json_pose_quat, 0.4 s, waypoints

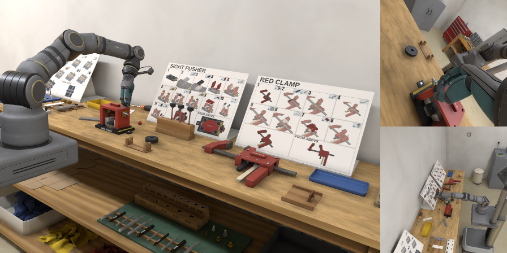R 498 11 118, 0 0 -100, -93 -38 0, 17, tips 13 24 105, 20 53 105, 5 54 106. Base. Camera -444 -924 422, 80 53 -28, 57 -82 7
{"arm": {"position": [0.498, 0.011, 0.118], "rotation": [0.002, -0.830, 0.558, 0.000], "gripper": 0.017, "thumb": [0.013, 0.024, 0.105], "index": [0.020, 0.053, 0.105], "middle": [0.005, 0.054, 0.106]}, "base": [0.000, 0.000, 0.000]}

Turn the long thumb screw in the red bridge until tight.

{"arm": {"position": [0.498, 0.011, 0.124], "rotation": [0.003, -0.968, 0.250, 0.001], "gripper": 0.023, "thumb": [0.013, 0.020, 0.105], "index": [0.020, 0.057, 0.105], "middle": [0.006, 0.057, 0.106]}}
